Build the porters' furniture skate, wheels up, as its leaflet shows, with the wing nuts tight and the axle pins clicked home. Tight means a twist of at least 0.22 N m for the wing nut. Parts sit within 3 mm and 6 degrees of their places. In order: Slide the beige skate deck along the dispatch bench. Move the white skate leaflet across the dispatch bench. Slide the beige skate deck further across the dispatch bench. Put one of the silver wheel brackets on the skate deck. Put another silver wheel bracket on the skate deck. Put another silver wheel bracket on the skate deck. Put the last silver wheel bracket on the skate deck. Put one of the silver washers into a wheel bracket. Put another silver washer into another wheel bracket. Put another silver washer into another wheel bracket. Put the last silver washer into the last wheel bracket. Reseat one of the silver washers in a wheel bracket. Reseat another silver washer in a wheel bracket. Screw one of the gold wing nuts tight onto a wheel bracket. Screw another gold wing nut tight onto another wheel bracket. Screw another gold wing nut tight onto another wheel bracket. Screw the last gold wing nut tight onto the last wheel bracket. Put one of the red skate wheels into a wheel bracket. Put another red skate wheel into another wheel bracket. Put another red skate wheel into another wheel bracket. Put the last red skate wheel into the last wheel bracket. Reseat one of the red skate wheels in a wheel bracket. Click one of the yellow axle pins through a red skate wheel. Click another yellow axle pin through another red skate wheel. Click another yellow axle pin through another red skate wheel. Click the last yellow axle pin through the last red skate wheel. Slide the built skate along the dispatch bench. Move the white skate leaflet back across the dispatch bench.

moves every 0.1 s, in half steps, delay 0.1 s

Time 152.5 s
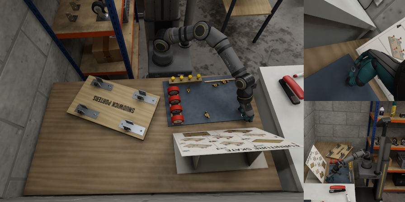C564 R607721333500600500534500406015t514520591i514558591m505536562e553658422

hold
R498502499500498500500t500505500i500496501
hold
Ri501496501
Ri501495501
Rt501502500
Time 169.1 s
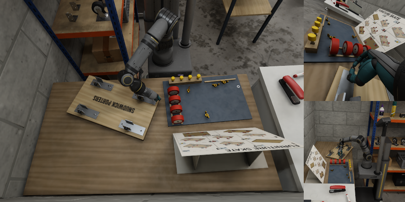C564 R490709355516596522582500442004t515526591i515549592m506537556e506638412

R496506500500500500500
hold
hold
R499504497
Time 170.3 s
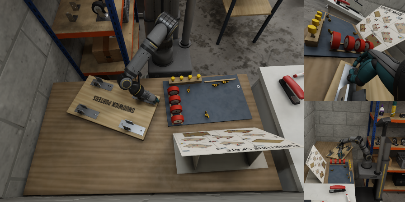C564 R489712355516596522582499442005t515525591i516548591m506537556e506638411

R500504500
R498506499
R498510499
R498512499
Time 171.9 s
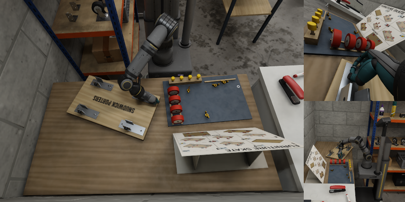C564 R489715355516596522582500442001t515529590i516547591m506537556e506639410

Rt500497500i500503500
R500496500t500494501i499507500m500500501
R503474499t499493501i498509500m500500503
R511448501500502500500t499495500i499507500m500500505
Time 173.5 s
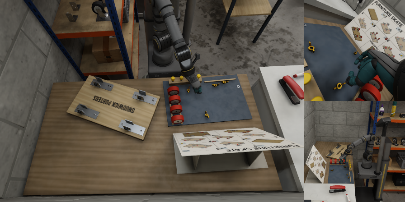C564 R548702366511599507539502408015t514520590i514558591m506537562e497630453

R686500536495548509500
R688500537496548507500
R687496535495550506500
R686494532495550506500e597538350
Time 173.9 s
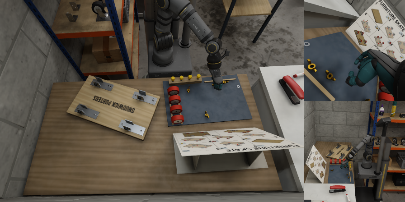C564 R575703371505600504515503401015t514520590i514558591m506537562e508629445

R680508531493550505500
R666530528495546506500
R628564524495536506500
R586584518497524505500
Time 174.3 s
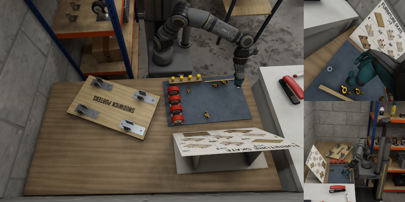C564 R604706376501600501488501401015t514520590i514558591m506537562e530640420

R545572510498514504500
R520546506
R506520501
hold
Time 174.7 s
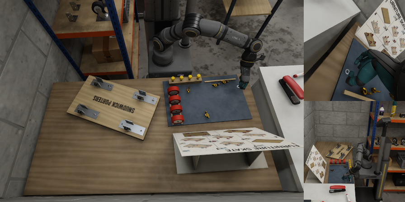C564 R610714377499600500482500402015t514520590i514558591m506537562e537645417

hold
hold
R498514499
R497526501499500497500
R497536501
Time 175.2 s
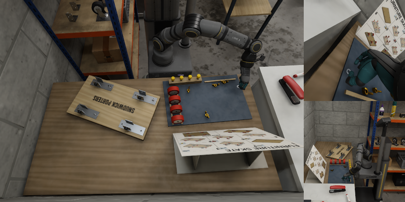C564 R610716377500600500482500402015t514520590i514558591m506537562e538646417

R497536501
R497526501
hold
hold
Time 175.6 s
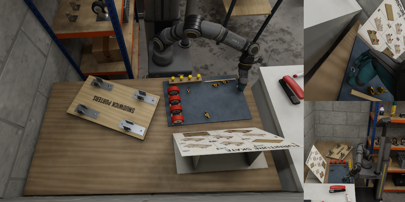C564 R610721378500600499482500402015t514520590i514558591m506537562e539647416

hold
hold
R498500499500498500500t501505500i500496500
hold
Ri501496500
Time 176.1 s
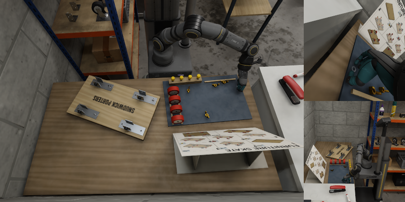C564 R610721378501600499483499402010t514524590i514556591m506537562e539647416

Ri500496501
Ri500496501
Rt500502500i500496500
Rt500502500i501495500
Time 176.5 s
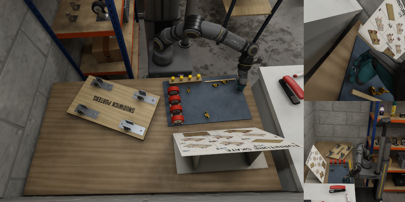C564 R610721378501600499483499401006t515526590i515551592m506537562e539647416

Rt500503500i501495500
R498500499t500499500i500499500
Rt500502498i500498498m500500499
Rm500500497
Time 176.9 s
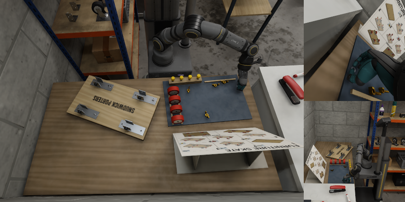C564 R610721378500600499483499401005t515526590i515549591m506537562e539647416

Rt500504499i500497499
R498498499m500500497
R498490499m500500497
R498482499
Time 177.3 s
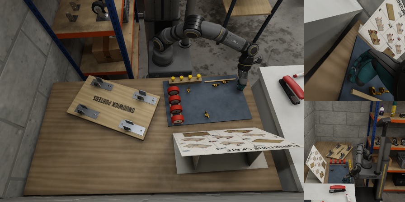C564 R610721378501600499483499401004t514526591i515549592m506537558e539647416

R495468497500502500500
R488452496
R466420491501508498500
R441392487501512498500
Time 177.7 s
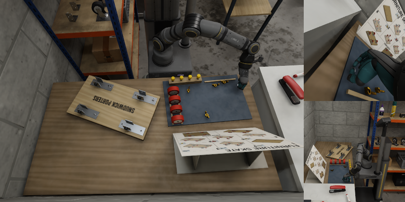C564 R609715377501600499482500402004t514526591i515549592m506537557e537645418

R405388480500520496500
R372402474498526495500
R344436466497534496500
R327464464497536496500
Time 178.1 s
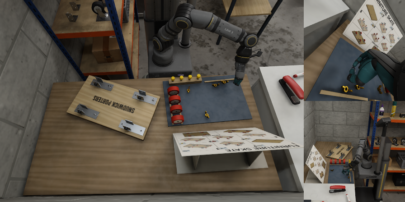C564 R596701374503600499473500404004t514526591i515549592m506537557e528638422

R317486461497538496500
R313496461496540495500
R311500460497540494500
R313500461497542494500
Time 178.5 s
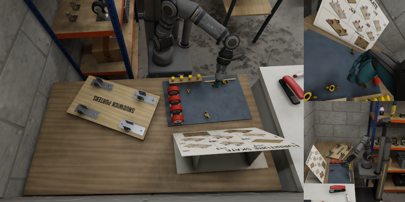C564 R566698368506600495453499412004t514526591i515549592m506537557e512630438

R313500461497540494500
R313500461496540495500
R313500461496540495500
R315500462496540495500
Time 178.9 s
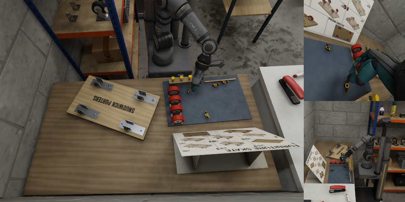C564 R542698363508599492437499422004t514526591i515549592m506537557e507629447

R315500462496540495500
R315500462496540495500
R315500462496540495500
R315500462495540497500
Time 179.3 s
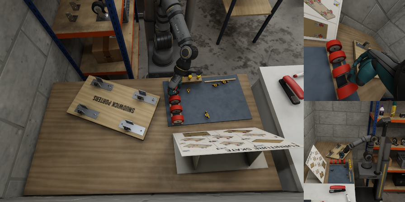C564 R514698357509599489423500437004t514526591i515549592m506537557e505629452

R315500462494538499500
R316500460494538499500
R316500460494538499500
R316502460492540498500
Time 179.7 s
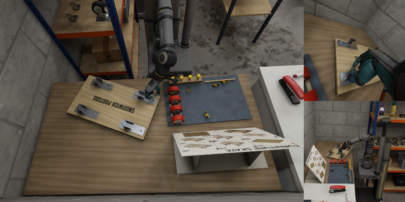C564 R483698350508598484410500456004t514526591i515549592m506537557e504629447

R316502460491540500500
R316500460491540500500
R316500460493540501500
R316500460493540501500
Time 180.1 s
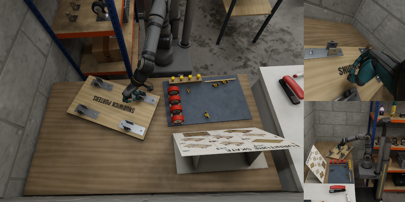C564 R456698345505598479403500475004t514526591i515549592m506537557e501630435

R314500459493540501500
R316504460491538500500
R319516462491538500500
R330532463491536500500
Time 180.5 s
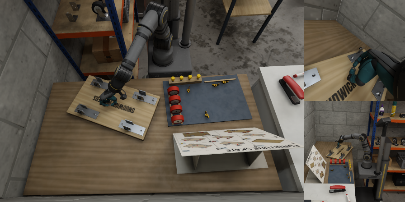C564 R431698340502597475400500493004t514526591i515549592m506537557e496633423

R367560469493528501500
R408582477495518502500
R451572486497510501500
R477548492
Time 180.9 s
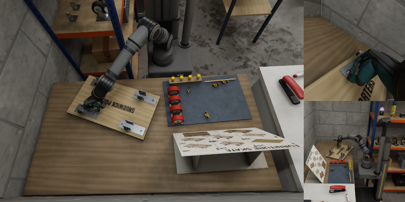C564 R411706336498596472400500507004t514526591i515549592m506537557e487642410

hold
hold
hold
hold
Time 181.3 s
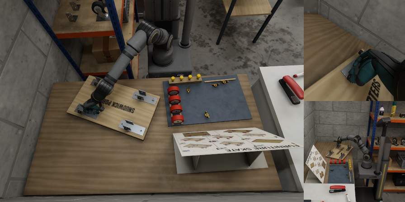C564 R409711335498596472400500509004t514526591i515549592m506537557e485645407

R501500498
hold
R503500499
hold
R503500499
Rt502503498m500500499
hold
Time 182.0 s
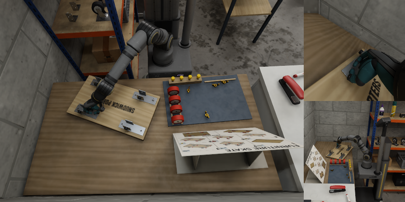C564 R410711335498596472400500509004t514526591i515549592m506537557e485645407

hold
R500502500
R499504502
R499508502
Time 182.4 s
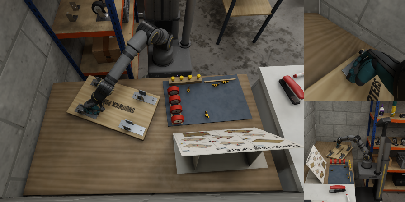C564 R410711335498596472400500509004t516526590i515549592m506537556e485645407

R499508502t499503499
R500508500
R499506497
R500504496
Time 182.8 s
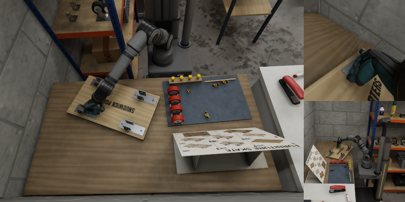C564 R410712335498596472400500509004t515526590i515549592m506537556e485645407

R501502494
R500502496
R501502498
R500506500
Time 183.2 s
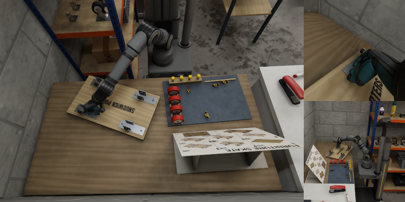C564 R410713335498596472400500509004t515526590i515550592m506537556e485645406

R500508500
R500512500
R500512500
R500510500
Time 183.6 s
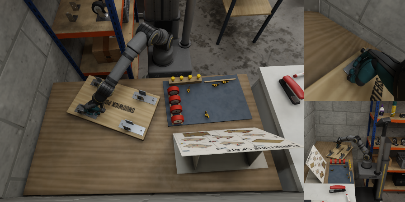C564 R410714335498596472400500509004t515526590i515549592m506537556e485646406

hold
hold
hold
hold
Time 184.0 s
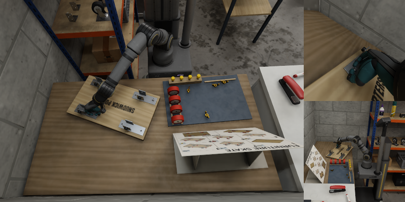C564 R410715335498596472400500509004t515526590i515549592m506537556e485646405

hold
R500500500
R499500502
hold
hold
Ri501496498
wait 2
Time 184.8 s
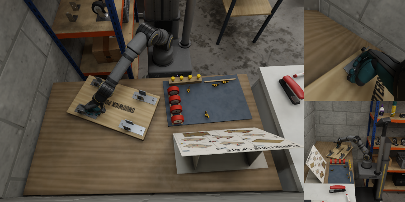C564 R409715335498596472400500509004t515526590i515549592m506537556e485646405

Rt500501500i500498499
Rt500501500i499500500
Rt500499500i500501500
Rt500498500i500502500
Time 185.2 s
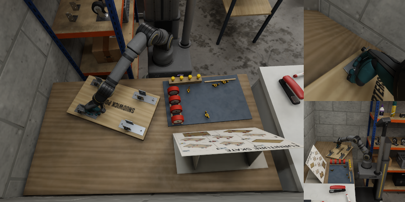C564 R409715335498596472400500509005t515526591i515549592m506537556e485646405

Rt500497500i500504500
R500496500t499493500i499509500m500500503
R500478500t499495500m500500505
R502456505502500501500
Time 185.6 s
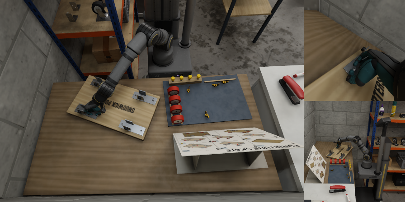C564 R409715335498596472400500509010t515523591i515554592m506537556e485646405

R510432528509496500500m499500503
R520420556521492499500m499500502
R532436589534486500500
R543458617545482501500m500500501
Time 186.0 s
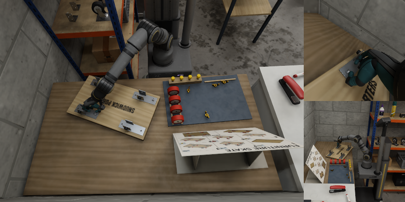C564 R411706340498597477400499506016t514520591i514559592m505537561e487641412

R549482634553478503500
R552494642555476502500
R554500643555476502500
R552508638554478501500
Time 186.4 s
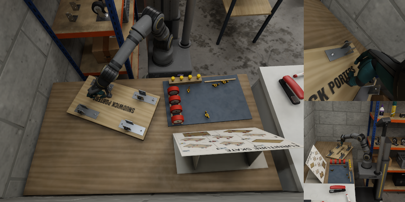C564 R417702357498600498400498497016t514520591i514559592m505537562e492635420

R539530606543484500500
R526550570530490500500
R514548534
R506532514
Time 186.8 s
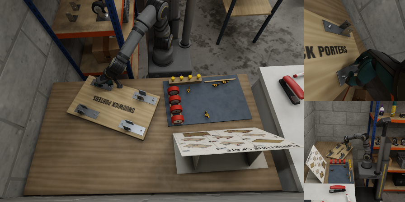C564 R424705375496598521401499487016t514520591i514559592m505537562e496631430

hold
hold
hold
hold
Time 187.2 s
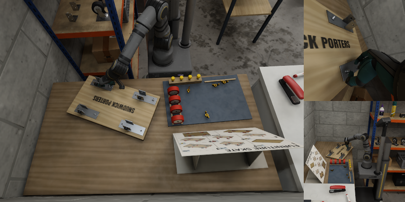C564 R425709377496597524401500486016t514520591i514559592m505537562e496631429

R498506499500504500500t500503500i500497500
R498510499502508501500t501505500i501495500
R499514497502514501500i501495500
R501514498502516501500i500495500
R501514498500514500500t500502500i500497500
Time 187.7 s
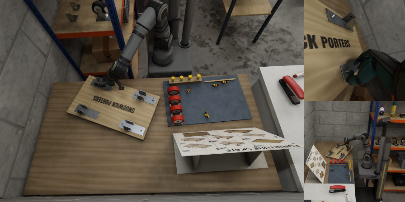C564 R425710377497597525401500489010t514523591i515555592m505537562e496632428

R501512498500510500500
R500516500
R499520502500504500500t500501498i501496498
R501518507t500500499i500499500
